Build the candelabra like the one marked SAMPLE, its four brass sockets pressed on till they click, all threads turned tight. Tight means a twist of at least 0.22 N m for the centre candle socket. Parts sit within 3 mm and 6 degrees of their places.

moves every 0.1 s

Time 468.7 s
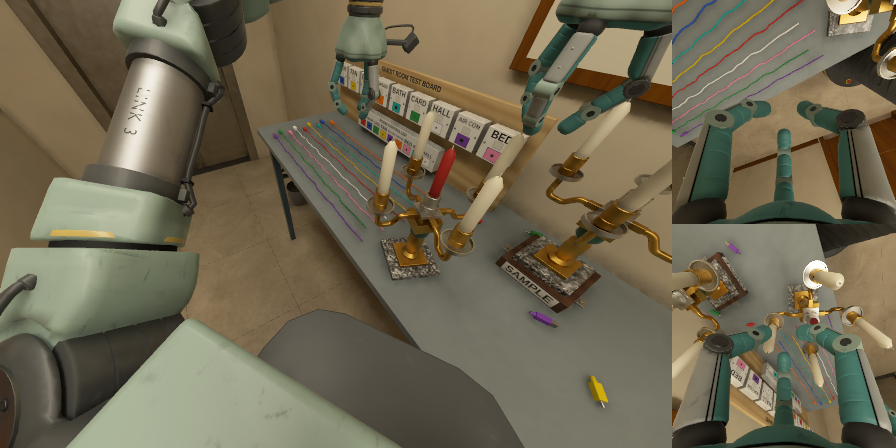C547 R566529322500600501412500547033t500475647i522512647m479512647e597497264 L510547379497600499551501414036t500526647i522487646m478487647e461503333

done
